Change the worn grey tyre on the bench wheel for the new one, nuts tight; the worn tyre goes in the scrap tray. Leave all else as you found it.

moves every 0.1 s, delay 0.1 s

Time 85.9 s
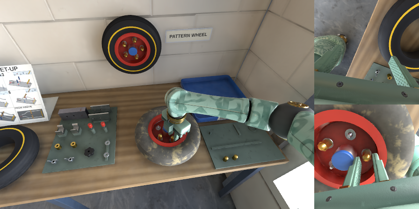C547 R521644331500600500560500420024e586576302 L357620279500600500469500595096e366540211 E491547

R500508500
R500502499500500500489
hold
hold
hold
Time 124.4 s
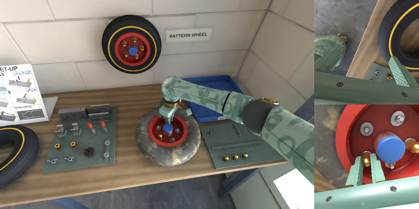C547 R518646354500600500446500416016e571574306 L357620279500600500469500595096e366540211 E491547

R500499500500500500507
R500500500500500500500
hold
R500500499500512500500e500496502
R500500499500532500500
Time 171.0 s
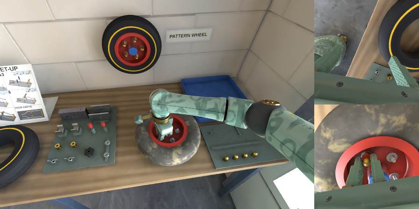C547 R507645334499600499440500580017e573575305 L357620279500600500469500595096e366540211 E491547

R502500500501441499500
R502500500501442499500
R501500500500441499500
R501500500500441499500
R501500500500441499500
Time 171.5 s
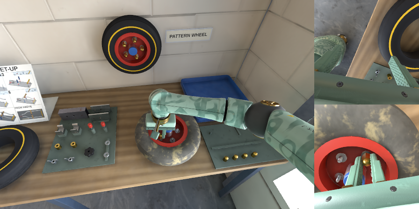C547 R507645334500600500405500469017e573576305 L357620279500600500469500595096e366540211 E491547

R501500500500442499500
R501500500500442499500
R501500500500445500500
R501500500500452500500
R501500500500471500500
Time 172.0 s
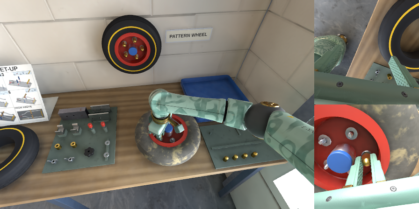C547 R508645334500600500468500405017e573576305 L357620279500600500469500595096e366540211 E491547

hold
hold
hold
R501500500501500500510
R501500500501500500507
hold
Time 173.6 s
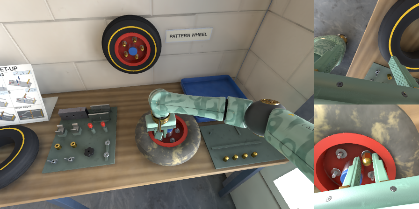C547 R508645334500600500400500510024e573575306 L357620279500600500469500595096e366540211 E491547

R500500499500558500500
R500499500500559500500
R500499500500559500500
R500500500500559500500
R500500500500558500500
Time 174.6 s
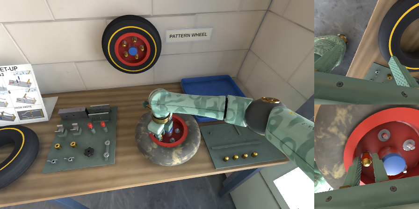C547 R508645334500600500569500572024e573574306 L357620279500600500469500595096e366540211 E491547

R500499500500559501500
R500500500500558500500
R500500500500558500500
R500499500500557501500
R501499499500553501500
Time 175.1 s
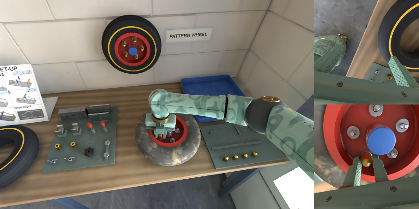C547 R507645334500600500595500470024e573573307 L357620279500600500469500595096e366540211 E491547

R501500499500539500500
R500500499500518500500
R499500500500504500489
R500499500
R500499499500500500500
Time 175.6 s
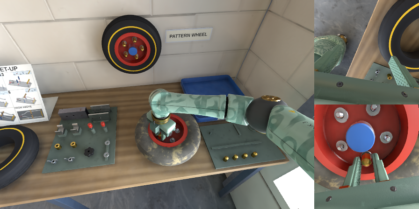C547 R508645334500600500572500430016e573573307 L357620279500600500469500595096e366540211 E491547

hold
R500499499500489500495
R500499500500468500500
R500499499500452500500
R501499499500446500500
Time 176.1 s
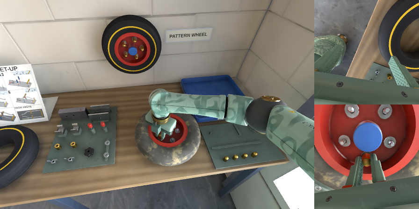C547 R508645334500600500597500476017e573573306 L357620279500600500469500595096e366540211 E491547

R501499499500443500500
R501499499500441499500
R501499499500441499500
R501499499500442499500
R501499499500441499500
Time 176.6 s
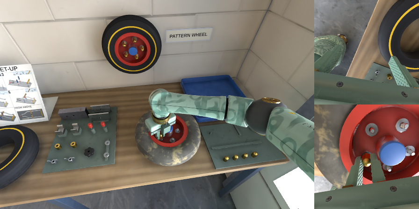C547 R507645334499600500572501569017e573574306 L357620279500600500469500595096e366540211 E491547

R501499499500441499500
R501499499500441499500
R502499500500442499500e499497501
R502499500500441499500
R502499500500441499500
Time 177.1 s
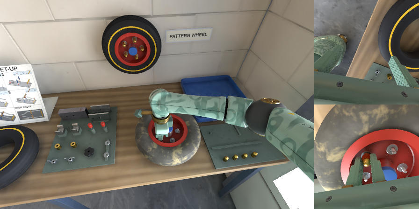C547 R507645334499600499469500595017e573574306 L357620279500600500469500595096e366540211 E491547

R502499500500441499500
R502499500501442499500
R502499500501442499500
R502499500500441499500
R501499500500441499500
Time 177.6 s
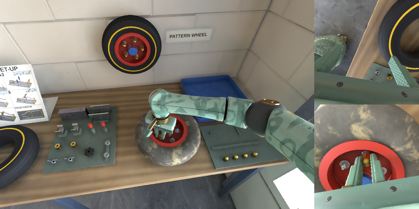C547 R508645334500600500400500502017e573575305 L357620279500600500469500595096e366540211 E491547

R501499501500441499500
R501499501500442499500
R501499501500442500500
R501499500500443500500
R501499500500447500500
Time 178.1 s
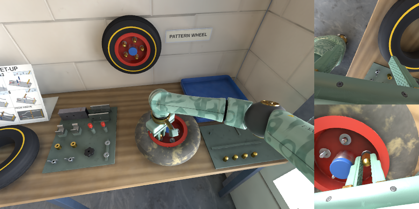C547 R508645334500600500452500412017e573576305 L357620279500600500469500595096e366540211 E491547

R501499500500461500500
R501499500500482500500
hold
hold
R500499500500500500510
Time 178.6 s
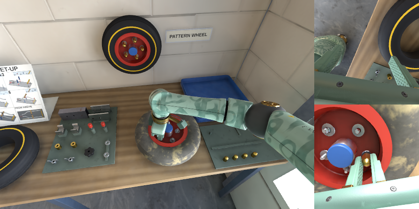C547 R508645334500600500476500403017e573576305 L357620279500600500469500595096e366540211 E491547

R500499500501500500507
hold
hold
R500500500500503500500
R500500500500517500500
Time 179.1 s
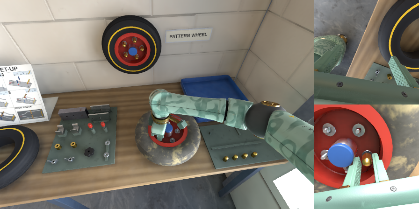C547 R508645334500600501474501403024e573576305 L357620279500600500469500595096e366540211 E491547

R501500499500533500500
R501500499500546500500
R501500500500554500500
R500499500500558500500
R500499499500559500500
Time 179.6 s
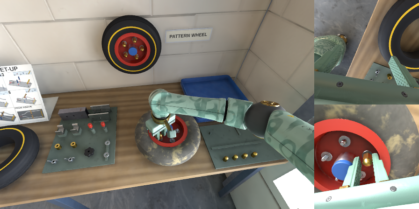C547 R508645334500600500409500458023e573576305 L357620279500600500469500595096e366540211 E491547

R501499500500559500500
R500499500500558501500
R500500500500559501500
R500500499500559500500e500496503
R500500499500558500500
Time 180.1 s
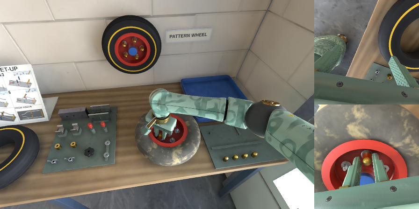C547 R508645334500600500430500572024e573574306 L357620279500600500469500595096e366540211 E491547

R500499500500558500500
R500499500500559500500
R500500500500559500500
R500500500500559500500
R500499499500559500500
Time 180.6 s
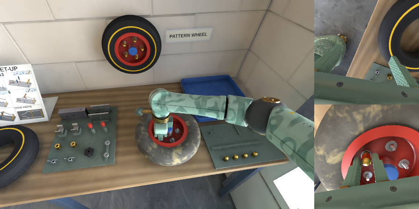C547 R508645334500600500524500597024e573574306 L357620279500600500469500595096e366540211 E491547

R500499499500558500500
R501500500500557500500
R500500500500551501500
R500500499501541501500
R500499499500523500500
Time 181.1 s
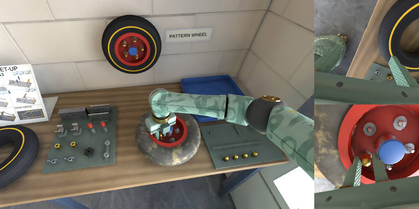C547 R508645334500600500594500534024e573573307 L357620279500600500469500595096e366540211 E491547

R500499500500507500489
R500500500500501500500
hold
hold
R501500500500496500500
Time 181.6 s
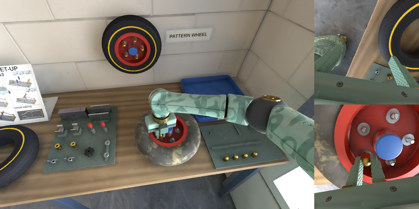C547 R507645334500600500596500528017e573573307 L357620279500600500469500595096e366540211 E491547

R501500500500479500495
R501500500500461500500
R501500500500449499500
R501499500500444499500
R501499500500442499500
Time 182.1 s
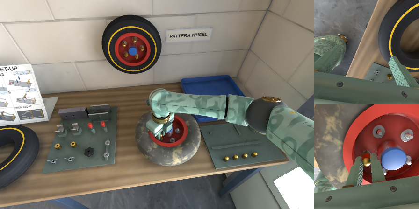C547 R507645334499600500543500590017e573573306 L357620279500600500469500595096e366540211 E491547

R501499500500441499500
R501499500500441499500
R501499500500442499500
R501499500500442499500
R501499500500441499500
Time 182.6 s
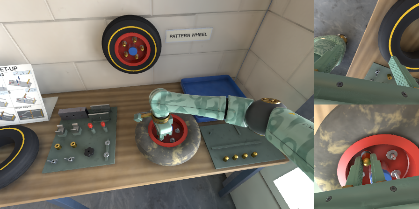C547 R507644334500600500446500584017e573574306 L357620279500600500469500595096e366540211 E491547

R501498500500441499500
R501498500500441499500
R501498500500441500500
R501498500500441500500
R501498500500442499500
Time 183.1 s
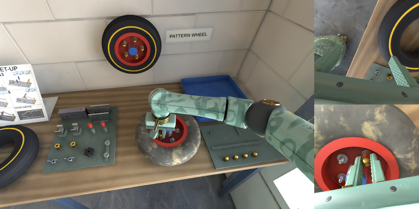C547 R508644334500600500401500488017e573575305 L357620279500600500469500595096e366540211 E491547

R501498500500442499500
R501498500500441500500
R501497500500442500500
R501497500500446499500
R501497500500453500500
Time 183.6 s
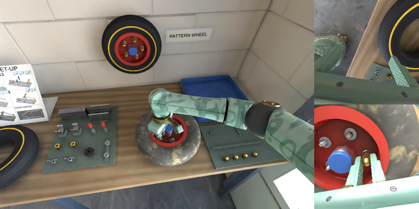C547 R508644334500600500465500406017e573576305 L357620279500600500469500595096e366540211 E491547

R501497500500471500500
hold
R500500500
hold
hold
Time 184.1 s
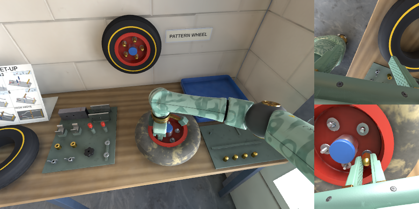C547 R508644334500600500489500401017e573576305 L357620279500600500469500595096e366540211 E491547

hold
R500490499
R502480499500501500500
R510473499500508500500
R520471498500517500500
R536481497500530500500
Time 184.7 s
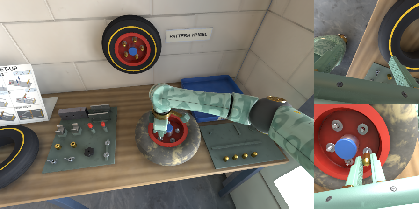C547 R512633333500600501477501403017e580570307 L357620279500600500469500595096e366540211 E491547

R549494495500542500500
R555501494499546500500
R556502494499547500500
R555502494500547500500
R555502495500546500500
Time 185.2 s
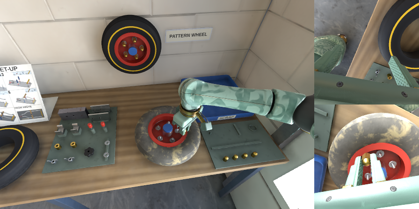C547 R538632331500600500416500446017e604565298 L357620279500600500469500595096e366540211 E491547

R555502495500546500500
R554502494500546500500
R554502494500547500500
R555502495500547500500
R555501495500546500500
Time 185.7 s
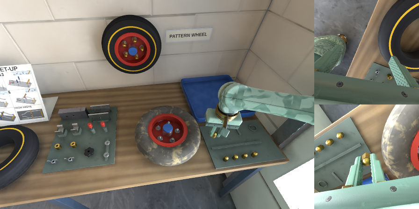C547 R568634328500600500405500532017e624559282 L357620279500600500469500595096e366540211 E491547

R554501494500545500500
R554501495500546500500
R554502495500546500500
R554502495500546500500
R553503494500546500500
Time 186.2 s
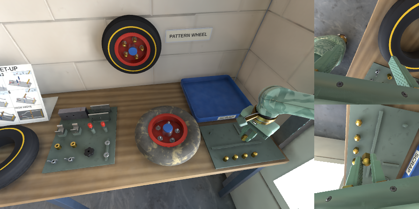C547 R601635325500600500474500596017e635551268 L357620279500600500469500595096e366540211 E491547

R549506495500545500500
R545512495500545500500
R535522497500545500500
R525532498500544499500
R513539499500539499500e493513511
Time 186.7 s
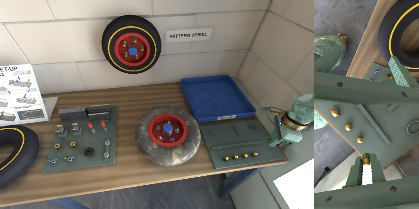C547 R621643323499600499550501587017e636551264 L357620279500600500469500595096e366540211 E491547

R504541500501533500500
R500534500501524500500
R499526499500516500500
R499517499500508500500
R499511500
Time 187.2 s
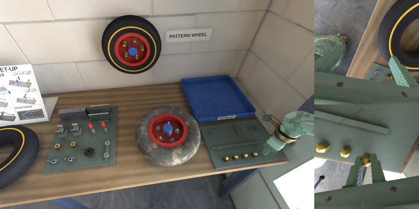C547 R623662323500600500585501552017e632559269 L357620279500600500469500595096e366540211 E491547

R500505500
hold
hold
R500500500
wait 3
R500500500500500500510
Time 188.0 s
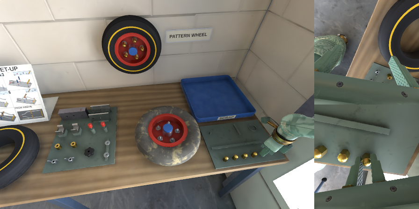C547 R624663323500600500585500552017e632559270 L357620279500600500469500595096e366540211 E491547

hold
hold
hold
R500499500
R500492500
R499481500
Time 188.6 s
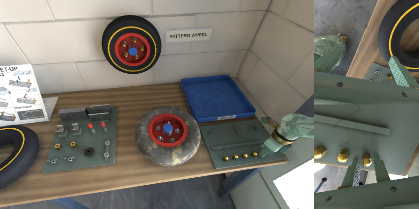C547 R623661323500600500585500552027e632559269 L357620279500600500469500595096e366540211 E491547

R488470501500498500500
R474462503500494500500
R463457506500492500500
R454455507500490500508
R444462509500486500500
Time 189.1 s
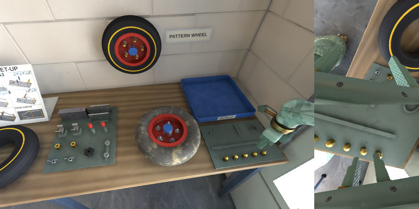C547 R608641325500600500579500562035e635551267 L357620279500600500469500595096e366540211 E491547

R436472510499482500512
R429484511499479500500
R425494512500478500513e471516540
R423499512500477500500e464516543
R424500512500476501512
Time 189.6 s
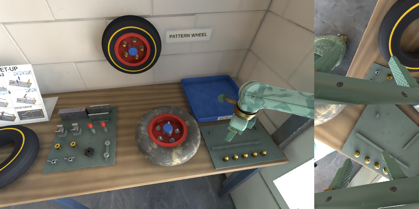C547 R565634332500600500545500589071e622558286 L357620279500600500469500595096e366540211 E491547

R424500512500476501500
R424499512500477500513
R424499512500477500500
R425500511500477500500
R433500509500479501500
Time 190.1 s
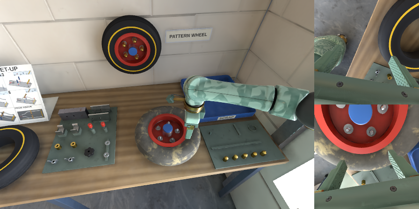C547 R528634338501600499506501600085e591565305 L357620279500600500469500595096e366540211 E491547

R445500507500483501510
R462503506501489501500
R479507504501494501500
R492507502501497501500
hold
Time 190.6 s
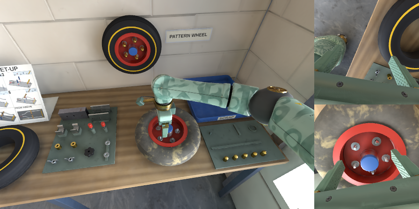C547 R509636341500600500486500599095e573568309 L357620279500600500469500595096e366540211 E491547

R501500499500500500500
hold
R500500500
R500506500
R500512499
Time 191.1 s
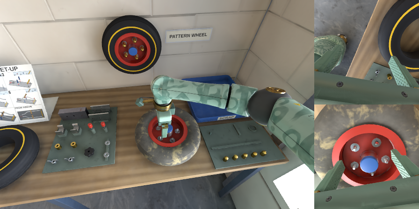C547 R509638341500600499486501599095e573569309 L357620279500600500469500595096e366540211 E491547

R500515498
R500515499
R500515500
R500514500
R500512500
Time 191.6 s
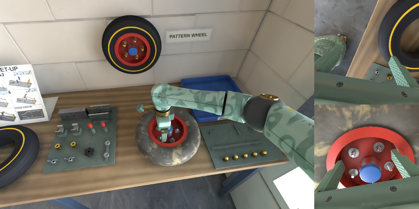C547 R509646341500600500486500599095e571573307 L357620279500600500469500595096e366540211 E491547

R500511499
R501507499
R501502500500501500515
hold
hold
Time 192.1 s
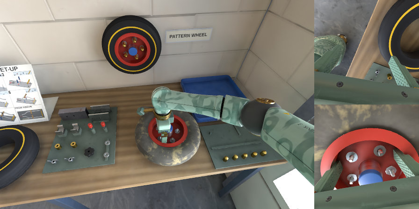C547 R509649341500600500487500599105e570574306 L357620279500600500469500595096e366540211 E491547

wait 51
R500494499
R500489499
R500486499
R500486499
R500483499
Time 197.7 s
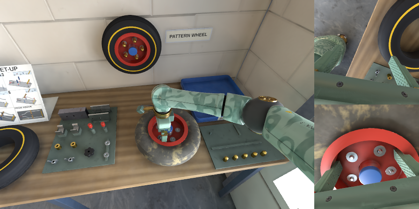C547 R509644341500600500486500599105e571572307 L357620279500600500469500595096e366540211 E491547

R500479499
R500479499
R501483500
R500490500
hold
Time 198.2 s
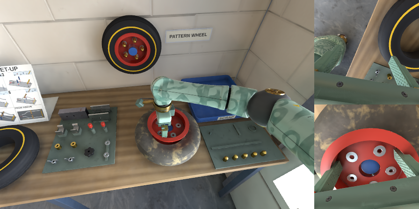C547 R509636341500600500487500599105e573568309 L357620279500600500469500595096e366540211 E491547

hold
hold
R510497500
R521496501
R532496503501501500500
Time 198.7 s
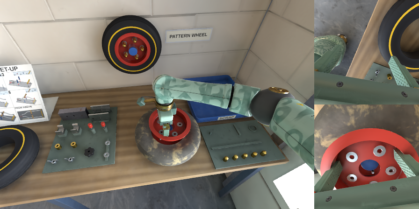C547 R515635341500600500487500599105e577568308 L357620279500600500469500595096e366540211 E491547

R540497503500503500500
R546497503500506500500
R549498503500509500500
R551498504500510499500
R551499504500509499500
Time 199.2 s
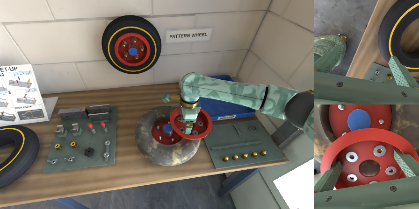C547 R541634343500600500501500600105e597565302 L357620279500600500469500595096e366540211 E491547

R550499503500509500500
R551499503500509500500
R551498504500509499500
R551498504500509499500
R551499503500509500500
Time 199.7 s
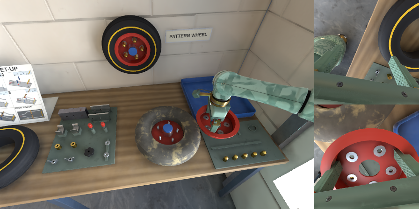C547 R566634345499600500516500599105e614562292 L357620279500600500469500595096e366540211 E491547

R551499503500510500500
R550498503500510499500
R549499503500509499500
R544499503500507499500
R538498503500505499500
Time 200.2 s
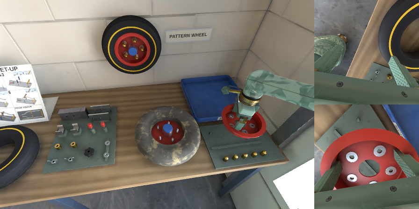C547 R595634347500600500534500594105e623558284 L357620279500600500469500595096e366540211 E491547

R528500502500503500500
R520503501
R512507500
R506511500500500499500
R501513500
